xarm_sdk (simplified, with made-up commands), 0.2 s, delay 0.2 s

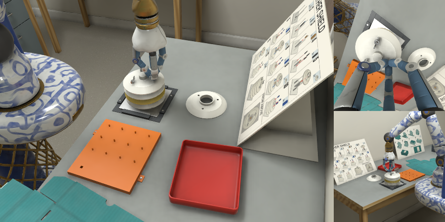R 433 149 106, 1 -1 -100, 100 4 1, 2, tips 0 -10 146, 6 2 144, -10 3 145. Base. Camera 729 -473 614, -28 67 -69, 94 34 -6
arm.set_servo_cartesian([433.0, 148.6, 106.1, 179.4, 0.6, 92.2])
arm.set_gripper_position(11)
arm.move_thumb(0.0, -10.0, 145.5)
arm.move_index(6.4, 1.8, 144.2)
arm.move_middle(-9.6, 3.5, 145.2)
base.move(0.0, 0.0, 0.0)

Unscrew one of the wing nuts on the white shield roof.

arm.set_servo_cartesian([433.2, 147.3, 105.0, 180.0, 0.6, 148.2])
arm.set_gripper_position(2)
arm.move_thumb(0.0, -4.3, 142.7)
arm.move_index(0.4, -0.1, 141.0)
arm.move_middle(-1.3, 0.6, 140.9)
base.move(0.1, -0.1, 0.0)
